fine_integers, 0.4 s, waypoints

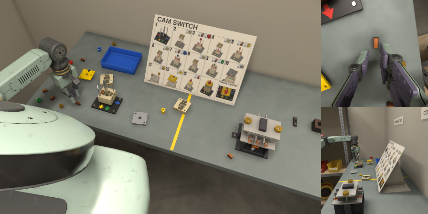R 636 226 43, -2 -5 -100, -89 47 0, 20. Base. Camera 24 -224 885, 59 7 -80, 16 -99 2
63611,22555,4315,16014,-26506,411,1969,0,0,0

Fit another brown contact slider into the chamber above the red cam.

63242,22376,2702,15926,-26569,414,1970,1,0,0
